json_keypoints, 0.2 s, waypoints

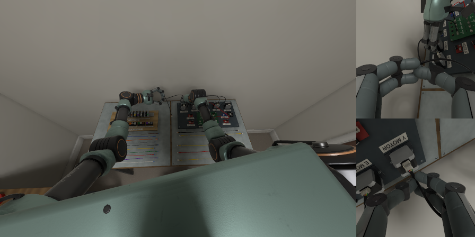R 655 -189 110, 52 14 -84, 41 83 39, 0, tips 0 -6 145, 12 7 147, -12 4 146. L 654 -42 217, 24 -91 -35, -80 2 -60, 0, tips 0 6 129, 12 -3 130, -12 -3 130. Base. Camera 121 -15 812, 50 -11 -86, -22 -98 0
{"right": {"points": [592.1, -205.8, 210.6, 650.6, -196.8, 105.8, 658.7, -180.3, 113.6], "thumb": [0.0, -5.7, 145.2], "index": [11.5, 7.0, 147.1], "middle": [-11.5, 4.4, 145.5]}, "left": {"points": [624.5, 67.2, 258.8, 645.7, -41.3, 211.1, 661.6, -41.7, 223.2], "thumb": [0.0, 5.6, 129.1], "index": [11.5, -2.8, 130.3], "middle": [-11.5, -2.9, 130.5]}, "base": [0.0, 0.0, 0.000]}

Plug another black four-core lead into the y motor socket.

{"right": {"points": [590.7, -205.2, 202.3, 649.8, -196.7, 97.7, 658.0, -180.2, 105.6], "thumb": [0.0, -0.6, 143.0], "index": [11.5, 1.6, 145.2], "middle": [-11.5, 2.5, 144.7]}, "left": {"points": [625.8, 67.7, 257.9, 645.5, -41.4, 210.8, 661.9, -41.8, 223.3], "thumb": [0.0, -8.5, 118.0], "index": [11.5, 9.5, 122.2], "middle": [-11.5, 9.0, 122.3]}, "base": [-0.2, -0.2, 0.000]}
